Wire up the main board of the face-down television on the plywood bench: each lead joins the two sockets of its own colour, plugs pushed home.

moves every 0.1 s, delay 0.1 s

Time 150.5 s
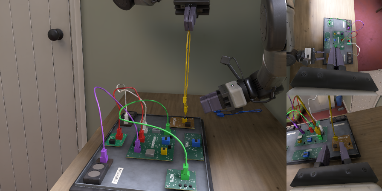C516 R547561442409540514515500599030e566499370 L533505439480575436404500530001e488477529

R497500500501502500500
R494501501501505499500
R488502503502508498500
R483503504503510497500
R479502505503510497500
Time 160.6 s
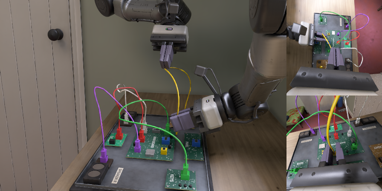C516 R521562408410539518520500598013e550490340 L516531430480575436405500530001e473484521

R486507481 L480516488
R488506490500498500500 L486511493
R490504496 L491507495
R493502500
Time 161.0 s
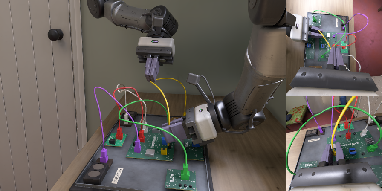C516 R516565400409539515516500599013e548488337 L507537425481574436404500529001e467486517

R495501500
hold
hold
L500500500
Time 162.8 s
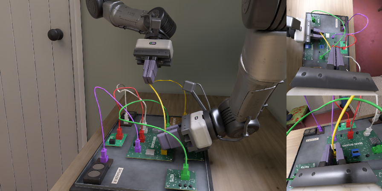C516 R514569400409538515516500599013e547490340 L506538424481574436404500529001e466486517

R500504500500500499500
R500501500500500500517 L499500501500500500520
R500500500
L500499500
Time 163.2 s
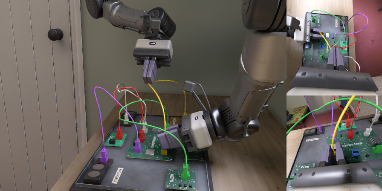C516 R514569400408537515516500599013e547490340 L506538424481574436404500529001e466487517

hold
hold
hold
hold
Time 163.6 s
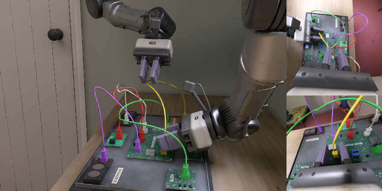C516 R514569400408538515516500599030e547490340 L506538424481574436404500529021e466486517

hold
L500500501
R503498500 L501497503
R507495499 L503492507
R513488498500501500500 L506484511
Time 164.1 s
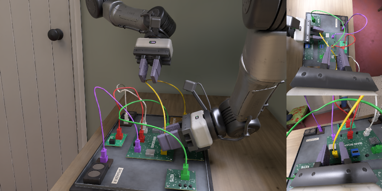C516 R514568400408537515516500599030e547490340 L506537425481574436404500529021e466486517

R516480497500502500506 L509479514500498500500
R516469497500503499500 L516479516499495500500
R514460498500504499500 L524483519499491501500
R512456502499506499500 L533489521499487501500
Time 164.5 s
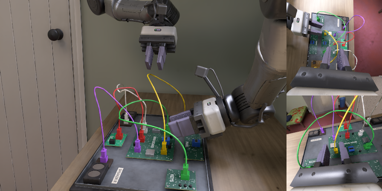C516 R520560399409538517518500598030e550486333 L510530430483574435403500526021e466483522

R512458507499507499500 L539495523499484500500e506493511
R517467516500507500500 L542499525499483500500e506494509
R523478524500507500500 L543500526499483500500
R528489531500507500500 L544500526499482500500
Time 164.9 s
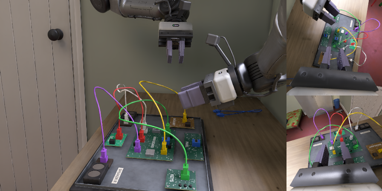C516 R527542403412540526528500596036e551480324 L528527441499573432400500501021e468480527

R527496531501506500500 L544500526499482500500
R521500524501504500500 L544500526499482499500
R513500515500503500500 L544500526499482499500
R506500506 L543500526499482499500
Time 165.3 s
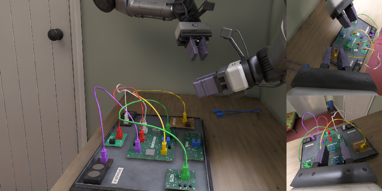C516 R537540414414540533535500594036e554484329 L547527453517572433403500475021e471479528

L543500526499482500500
L544500527500482500500
L544501526500483499500
L543502526499483499500
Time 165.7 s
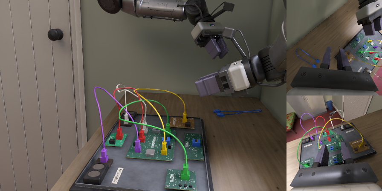C516 R538540415415540533536500593036e555485330 L566527464534571439413499450021e476480527

L542504527499482499518
L542509526500483499500
L541514525500483499500
L540520525500483499500
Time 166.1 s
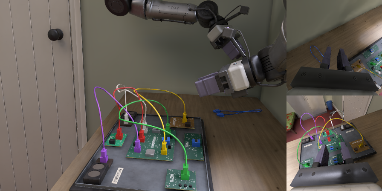C516 R538540415415540533536500593036e555485330 L584530476549570448428500431021e483482524

L538524525500484499500
L538525525500484499500
L537525524500484499500
L534523521500486499500
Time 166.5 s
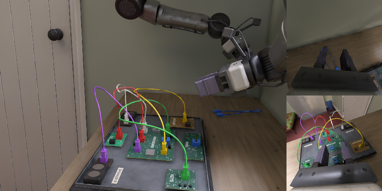C516 R538540415415540533536500593036e555485330 L600539486561569461447500415039e493485517

L528520518500488499500
L521514514500491500500
L513510509501494500500
L506505504
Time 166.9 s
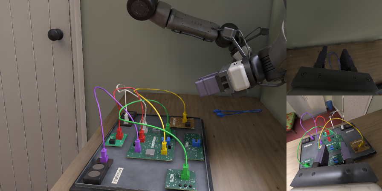C516 R538540415415540533536500593036e555485330 L611546493567568471461499408039e503486510

hold
L499500500500500500500
hold
R500501500
R500505500e498505501 L500505499e501504501
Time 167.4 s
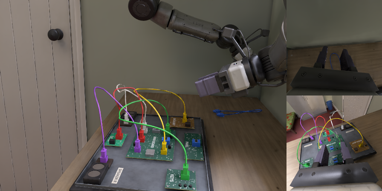C516 R538540415415540533536500593036e555485330 L612547494568568472462500407039e504486509

R500512500e498513501 L500513500e501511501
R500520500e499520501 L500520500e501518500
R500526500e500523502 L500525500e502521499
R500526500e501523502 L500526500e502522499
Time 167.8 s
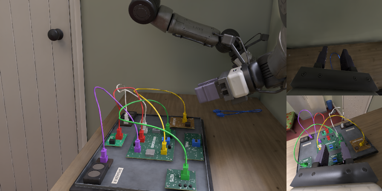C516 R538546415415540533536500593036e554490331 L612552494567568472462500407039e505490510

R500522500e501522500 L500523500e501522499
R500520500e500521500 L500520500e500521500
R500520500e500521500 L500520500e500521500
R499517500e500520499 L500517500e498521502
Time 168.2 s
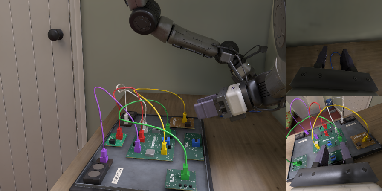C516 R538556415415540533536500593036e554499331 L612563494568568472462500408039e505500509

R500509500e500514497 L500509500e498516502
Le498507502
hold
hold
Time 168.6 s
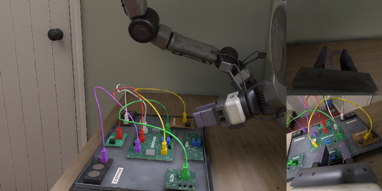C516 R538560415415540533536500593036e554505330 L612567494568568472462500407039e504506510

hold
L500504499500500500482
L500508500
L500514500
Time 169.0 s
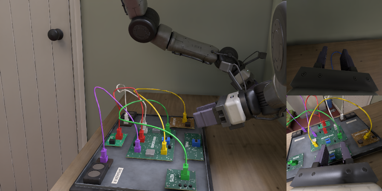C516 R538560415415540533536500593036e554505330 L612568494568568472462500408039e505506510

L500519500
L500522500
L500523500
L500519500
